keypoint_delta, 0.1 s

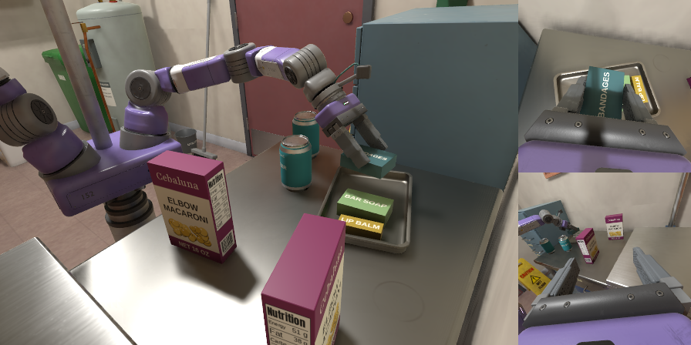R -533 140 414, 97 18 -19, -19 0 -98, 94. L 197 299 568, 51 69 -51, -70 -1 -71, 63. Camera 413, -4 50 87, 100 9 0

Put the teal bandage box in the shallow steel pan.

R500500500 L522531519504498502498498496
